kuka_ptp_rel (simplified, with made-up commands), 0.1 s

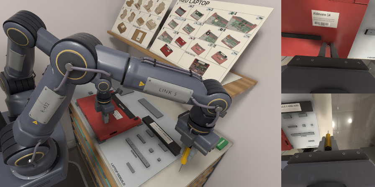R joints 0 29 -44 67 4 78 -39, 464 -496 203, 1 0 -100, 1 -100 0, 16. L joints -72 56 -40 99 23 50 25, 369 -83 53, 1 0 -100, 1 -100 0, 15. Torso joints 458. Base. Camera 134 -632 620, 53 64 -55, 81 -58 10

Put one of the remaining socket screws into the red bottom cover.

R: GRIP(0.1)
L: PTP_REL {A1 -0.30, A2 -0.18, A3 -0.21, A4 -0.67, A5 -0.21, A6 0.90, A7 0.43}
